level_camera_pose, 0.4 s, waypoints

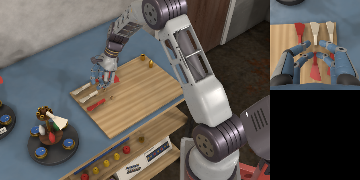R -153 1032 1012, -35 89 -28, -62 0 79, 22, tips 19 -19 146, 18 19 147, -18 10 143, -18 -11 144. Camera 1906, 0 73 69, 100 0 0
R462758503465589472438500579022t500500500i500500500m500500500r500500500

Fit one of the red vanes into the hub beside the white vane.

R453743488466590472437500578021m500486493r500516493
